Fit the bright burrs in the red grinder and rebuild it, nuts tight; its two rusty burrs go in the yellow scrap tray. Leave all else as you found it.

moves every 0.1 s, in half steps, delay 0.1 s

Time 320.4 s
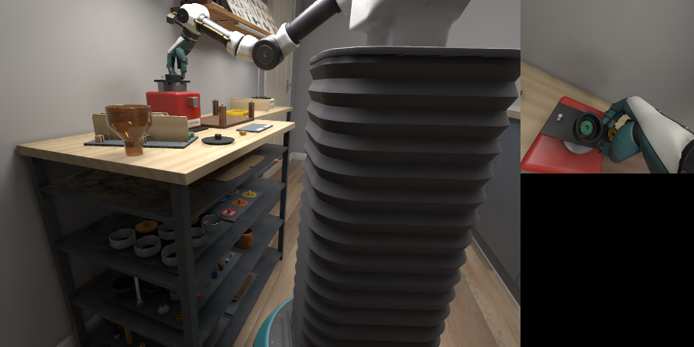C519 R424494529500600497417502556029t515525624i524567625m506571626r490540564l479539557e513477489

R505498562m499490498l500500501
R469498521i498493499
R445494465m500499500
R463496433i500499500
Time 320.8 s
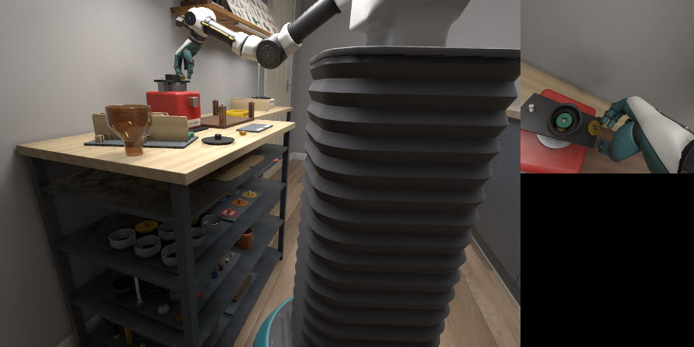C519 R426495540501600496417502556026t515527624i524568625m506567625r490541565l479539559e513473494

R503496433t505502500m500501500r500500501
R539496474t508508500
R558498532t502502500l500500501
R542498565
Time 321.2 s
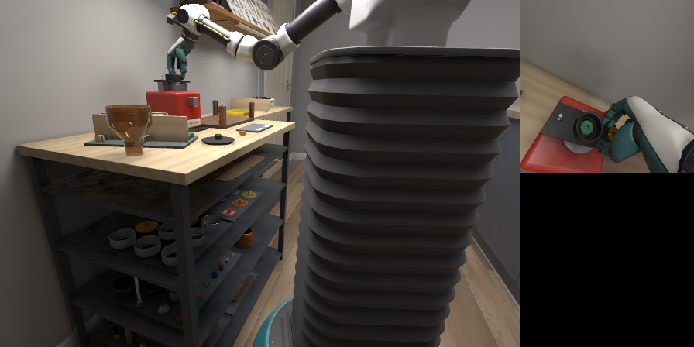C519 R424495529500600497417502556028t515526624i524567625m506571626r490540566l479539559e513477489

R506498564m499490498
R469496521i498493499
R445494463i499498500m500499500
R464496431
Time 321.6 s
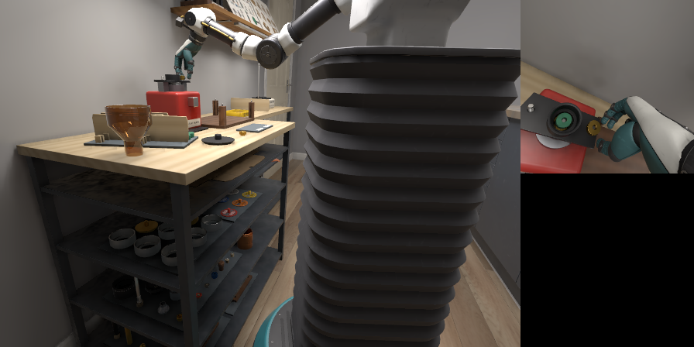C519 R426495540501600496417502556026t515527624i524567625m506567625r490541566l478539560e513473494

R503496433i500501500
R539496476t507507500
R558498532t502502500
R542498565t500501500
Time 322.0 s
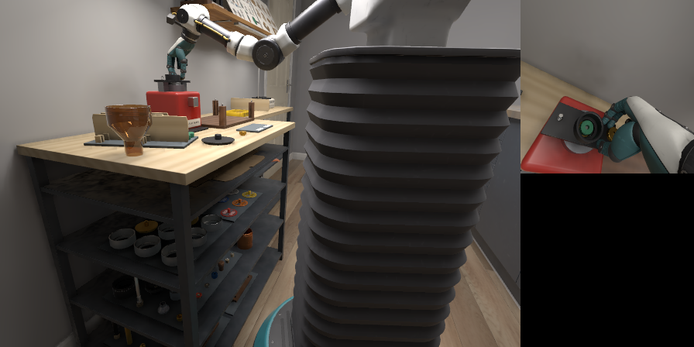C519 R424495529500600497417502556028t515526624i523567625m507570626r490541566l478539560e513477489

R505498562t499500500m499490497
R469498521i499493499m500496499
R445494463m500499500
R465496434i500499500m500501500
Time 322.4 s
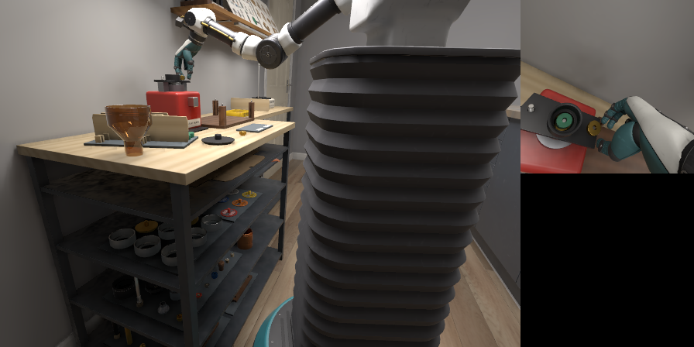C519 R426495540500600496417502556026t515526624i524568625m506567625r490541566l478539560e513473493

R503494433m500501500
R539496476t507508499
R558498532t502502499
R542498565
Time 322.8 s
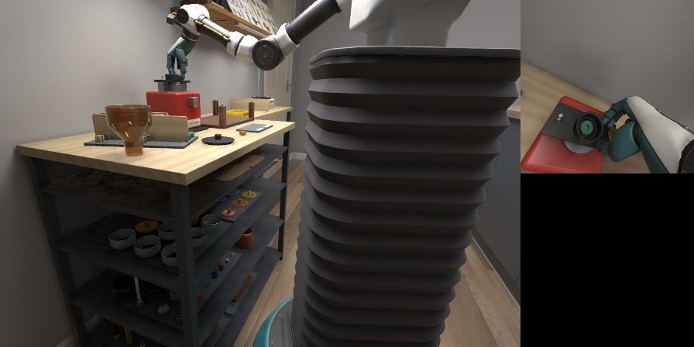C519 R424495529500600497417502556028t515526625i524567625m507570626r490541566l478539560e513477489

R507498562t499499500m498490498
R469498521i498493499
R445494463m500499500
R463496433i500499500
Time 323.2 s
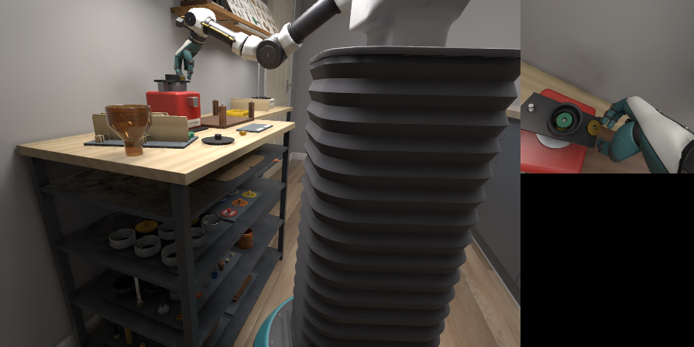C519 R426495540501600496417503556026t515526624i524567625m506567625r490541566l478539560e513473494

R503494433t506503500i500501500
R541496477t507508500m500501500
R560498533t502502500
R542498565
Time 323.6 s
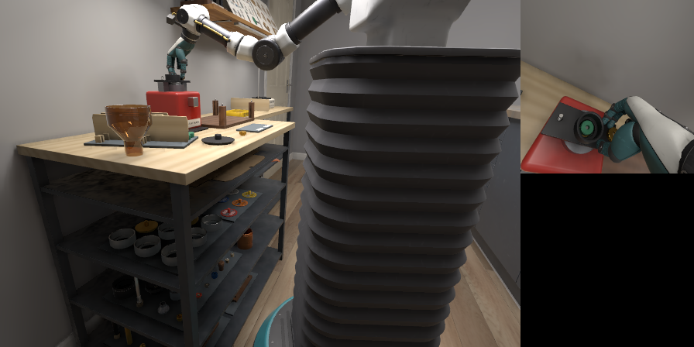C519 R424495529500600497417502556028t515526624i524567625m507570626r490541566l478539560e513477489

R506498564t499499500m499490498
R468496522i498492499
R445494463t499500500i500497500m500499500
R464496431i500499500
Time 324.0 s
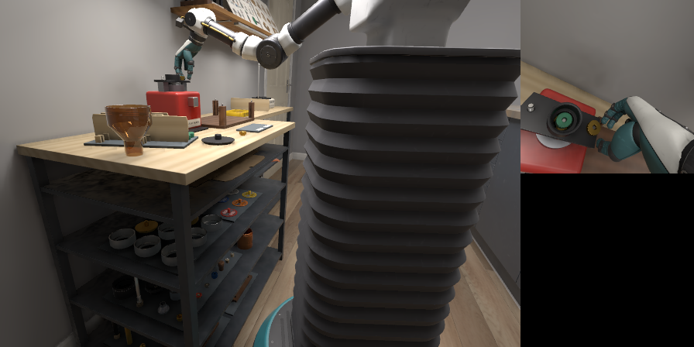C519 R426495540501600496417503556026t515526624i524568625m506567625r490541566l478539560e513473494

R503496433t505503500
R539496476t508508500i500501500
R558498532t502502500
R542498565
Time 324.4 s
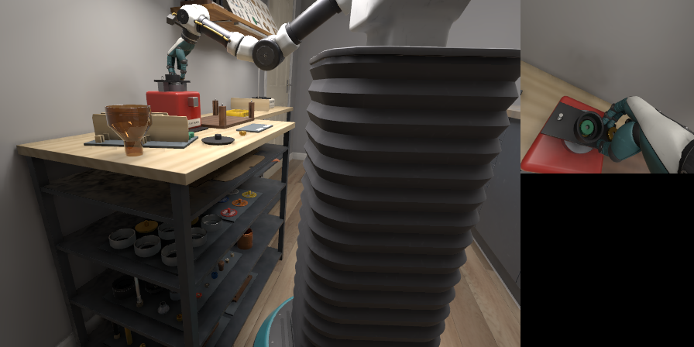C519 R424495529500600497417502556028t515526625i524567625m507570626r490541566l478539560e513477489

R506498564m499490498
R469496521i498493499
R445494463t499500500m500499500
R464496431i500499500m500501500
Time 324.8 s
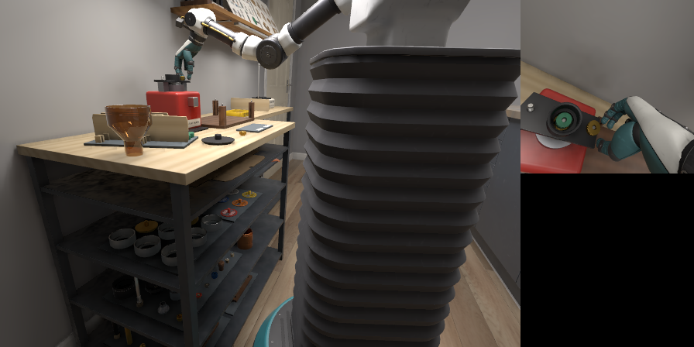C519 R426495540501600496417502556026t516527625i524568626m506567625r490541566l478539560e513473494

R503496433
R539496476t507507499
R558498532t502502500
R542496565
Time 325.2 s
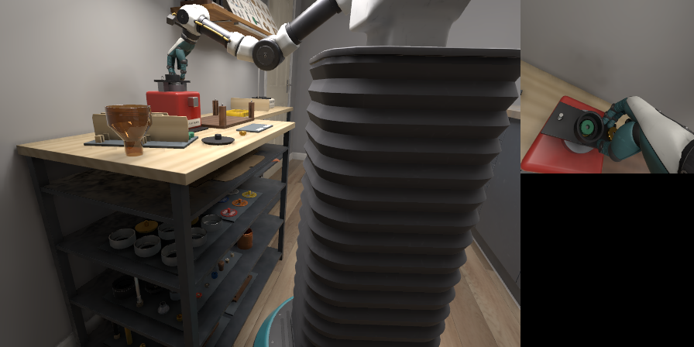C519 R424495529500600497417502556028t515526625i524567626m507571626r490541566l478539560e513477489

R504498563m498489497
R481496527
R479494477m500499500
R491496456
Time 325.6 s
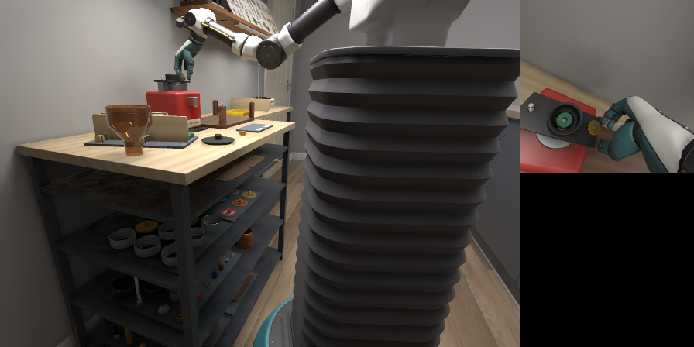C519 R426495540501600496417503556025t516527625i524567626m506566625r490541566l478539560e514474494

hold
R503496492m500501500
R504496501
hold
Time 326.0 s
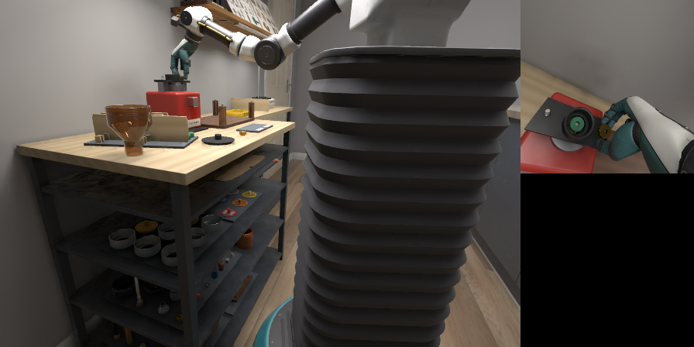C519 R425495534501600497417502556026t515526625i524567626m506567625r490541566l478539560e513475491

hold
hold
hold
R500494496
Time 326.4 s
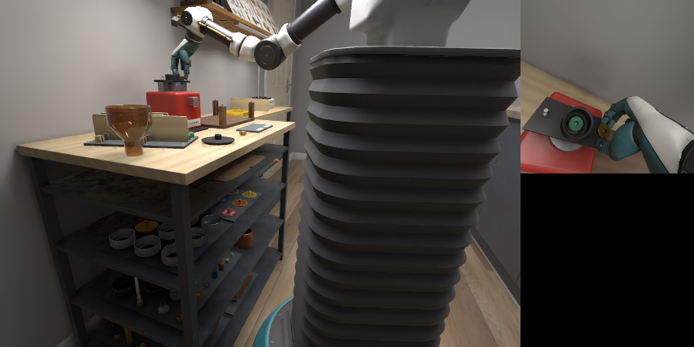C519 R425495535501600497417502556026t515527625i524567626m506568625r490541566l478539560e513475491

hold
hold
hold
Rt500506500i500494500m500495500
hold
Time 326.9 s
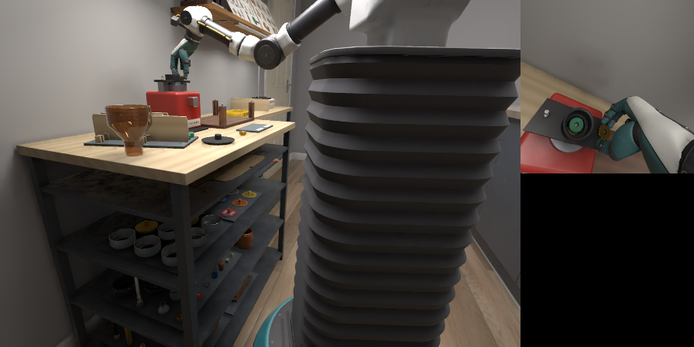C519 R425495534501600497417502556026t515527625i524567626m506568625r490541566l478539560e513475491

R503498497t500501500m500495500
Rt500508498i499497499m500498499
Rt501519494i498491497m500494497r500500497l501500498
Rt503529489i498487495m499490495
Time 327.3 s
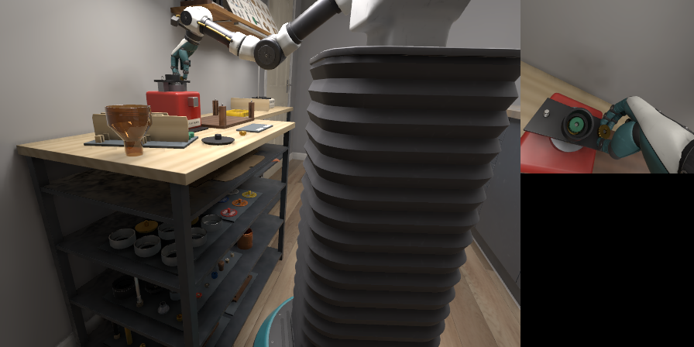C519 R425495534501600497417502556020t515529625i524563626m506563625r490541566l478539560e513475491

Ri498487495r500500497l501501497
Rt502524491r500500497l501501497
Rt502521493i498489496m500493497r500500497
Rt502522492i498488496m500492497r500500497l500500498
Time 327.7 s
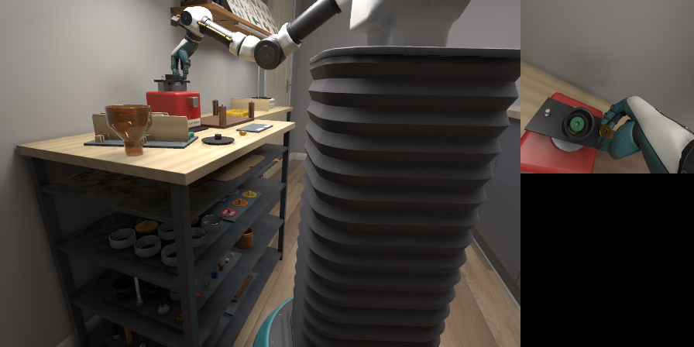C519 R425495534501600497417502556017t515531624i524563625m505562624r490541562l479540556e513475491

R501496498500506500500t503526490i498487495m500491496r500500497l500500498
R501496498501534498500t503528489i498486495m500490496l500500498
R503496499501568498500t503529488i498485495m500489495r500501497l500501498
R501496498501588496500l500501498
